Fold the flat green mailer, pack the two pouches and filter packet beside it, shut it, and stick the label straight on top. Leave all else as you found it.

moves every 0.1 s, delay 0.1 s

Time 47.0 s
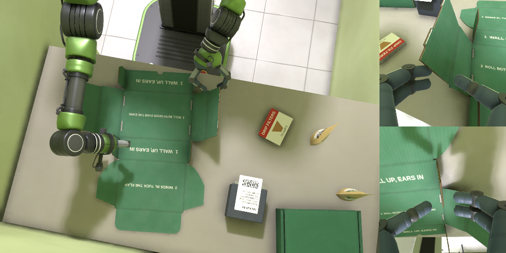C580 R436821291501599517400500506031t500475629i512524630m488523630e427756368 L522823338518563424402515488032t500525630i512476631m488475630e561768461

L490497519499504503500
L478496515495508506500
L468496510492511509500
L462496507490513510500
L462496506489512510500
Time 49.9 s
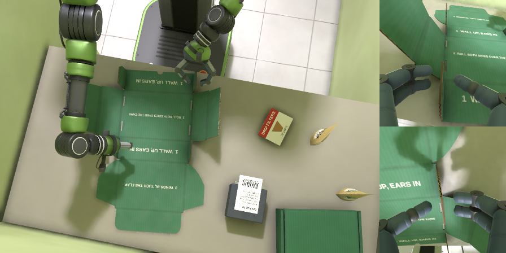C580 R437831292501598517400500506031t500475629i512524630m488523630e426753366 L506831344495553415400500505032t500525630i512476631m488475630e570767456

Rt500505500i500495500m500495500 Lt500495500i500505500m500505500
R501499501t500505500 L499499501t500495500i500505500
Rt500505500i500495500m500495500 Lt500495500i500505500m500505500
Rt500505500i500495500m500495500 Lt500495500i500505500m500505500
Rt500505500i500495500m500495500 Lt500495500i500505500m500505500
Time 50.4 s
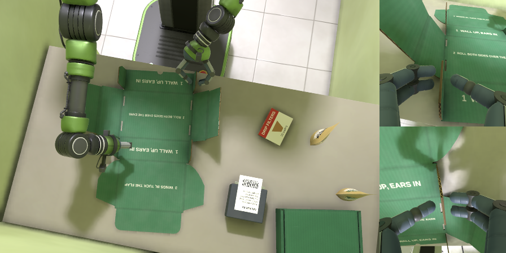C580 R437831292501598517400500506018t500482629i512517630m488517630e427753366 L506831344495553415400500505019t500518630i512483631m488482630e570768456

Rt500505500i500495500m500495500 Lt500495500i500505500m500505500
Rt500505500i500495500m500495500 Lt500495500i500505500m500505500
Rt500505500i500495500m500495500 Lt500495500i500505500m500505500
Rt500505500i500495500m500495500 Lt500495500i500505500m500505500
Rt500505500i500495500m500495500 Lt500495500i500505500m500505500
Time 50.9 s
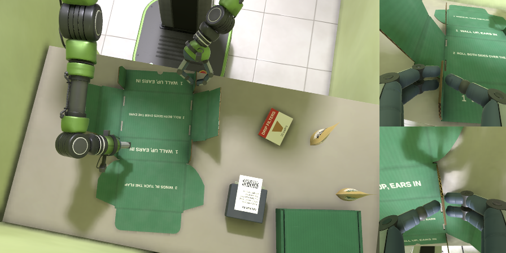C580 R437831292501598517400500506003t500490629i512510631m488510630e427753366 L506831344495553415400500505004t500511630i512490631m488489630e570768456

Rt500505500i500495500m500495500 Lt500495500i500505500m500505500
Rt500501500i500498500m500499500 Lt500500499i500500499m500505500
Rt500506495i500496497m500495497 Lt500497498i500503498m500502499
R500500501t500513489i500491493m500490493 Lt500490493i500508495m500506496
Rt500517486i500487491m500487491 Lt500483487i500513492m500510492
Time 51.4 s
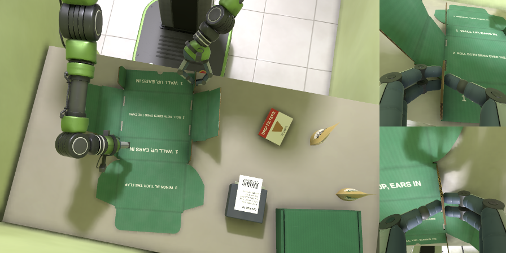C580 R437831292501598517400500506000t500492629i512507630m488508630e427753366 L506831344495553415400500505000t500509629i512492631m488493630e570768456

Lt500483486i500514491m500512492
Rt500515489m500487492 Lt500484487i500515491
L499500501t500484488
R501499501 L498500501
hold
R502499500 L498499502
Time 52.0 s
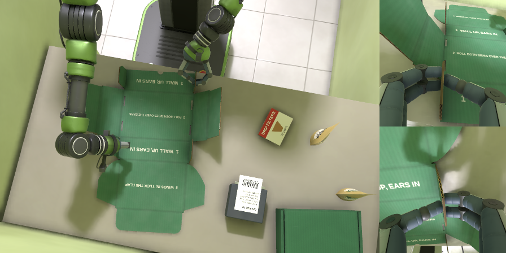C580 R437831292501598517400500506000t500493627i512507629m488508629e427753366 L506831344496553415400500505000t500507628i512492630m488493630e570768456

hold
L498499501
R501499501 L498499501
L497499501
R501499502
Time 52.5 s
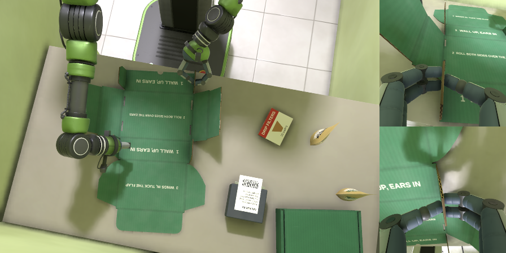C580 R437831291500598517400500506000t500493627i512507629m488508629e427753366 L505831344496553415400500505000t500507628i512493630m488493630e571768455

hold
R501499501
hold
hold
hold
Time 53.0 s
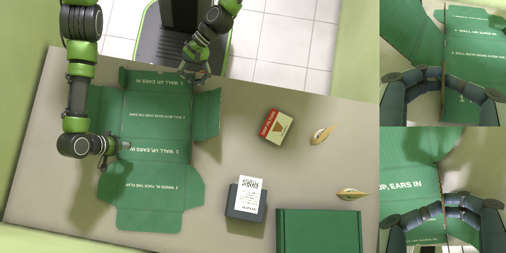C580 R438831291500598517400499506000t500493627i512507629m488508629e427753366 L505831344496553415400500505000t500507628i512493630m488493630e571768455

hold
hold
L498499502
hold
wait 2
Rt500514490i500487492
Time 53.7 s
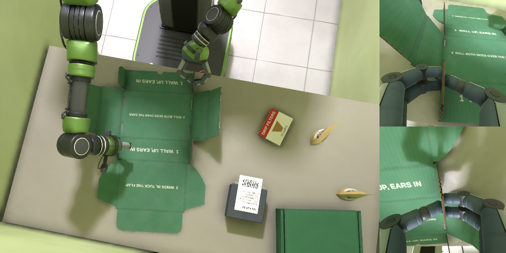C580 R438831291500598517400499506000t500493627i512507629m488508630e427753366 L505831344496553415400500505000t500507628i512493630m488493630e572768455

hold
hold
R501498505492500500500 L497498497506501500500
R502497509485500501500 L496497493513501499500
R503496514478500501500 L496496490519501499500
R503495517474500501500 L497496488523500498500t500485489i500514492m500513492
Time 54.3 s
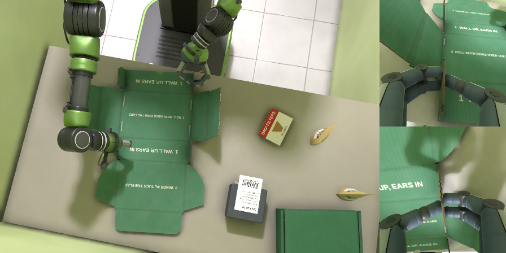C580 R438831292500600508400499505000t500493628i512507630m488507629e427758371 L504831342495560420400500506000t500507628i512493630m488493630e569769455

R502496519471500502500 L498497486525500498500
R502497520470500502500 L499498484527500498500
R502498520470500502500 L499499483527500498500
R503500521470500502500 L499501482528500498500i500513492m500514490
R503502521471500502500 L499502482529500498500
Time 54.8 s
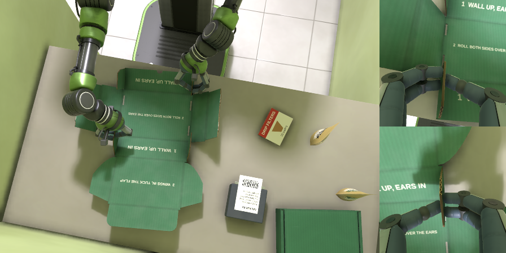C580 R438829299497594465400500506000t500493628i512508631m488507629e430778405 L503830337497585448400500506000t500507628i512493630m488492630e553777445

R503504521473499502500 L499504482530499498500
R502507522477499501500 L499507481531499498500
R502510525484499501500 L498510479532500498500
R503515527490500501500 L498513478528500498500
R503520527494500500500 L498517478521500498500
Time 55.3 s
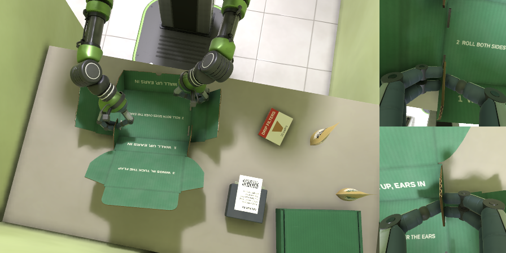C580 R439831306496579439400500506000t500493628i512508629m488507630e432782427 L503833329499599487400500506000t500507628i512493630m488492629e543783419

R503524526495499500500 L498521480513500499500
R503528524496499500500 L498524482507500500500
R502527519497499500500 L498523486504500500500t500485490m500514494
R502521512 L499517491
Rt500514491m500486490
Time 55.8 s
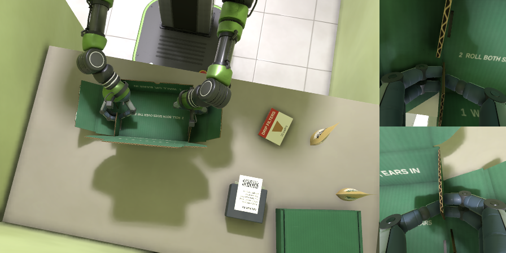C580 R439838314496575434400500506000t500493628i512508628m488508631e433783437 L503841323501600500400501506000t500507627i512493631m488492628e539782405

hold
Lt500486491i500515490
hold
hold
R501506501498499499500 L499503498499501501500
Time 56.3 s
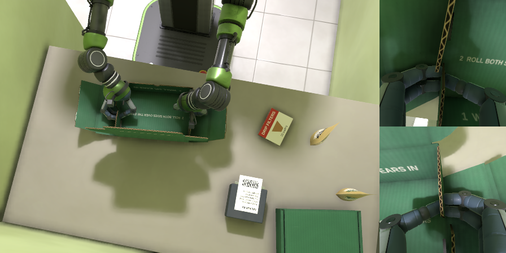C580 R439839315496574433400500506000t500493628i512508628m488508631e433783437 L503841323501600501400501506000t500507628i512493631m488492628e539782405

R500507502495498498500 L498503496499502501500
R500507503492497497500 L498503495
R499507503490497497500 L499503496499502501500
R500506503492498497500i500486493m500485489 Li500515489
hold
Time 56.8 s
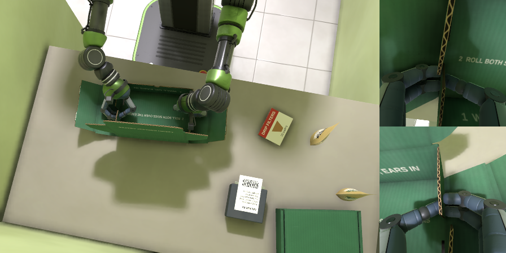C580 R439839315500567426400504504000t500493628i512508629m488508631e434783440 L502842322501600501400501509000t500507628i512493631m488492628e539782404

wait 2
Li500516488m500513494
hold
L499502500t500492496i500509494m500508497
L499501500t500499500i500501500m500501500
L499500500t500501500i500499500m500499500
L499499500t500503500i500497500m500498500
L500491500498499502500t500504499i500497499m500496500
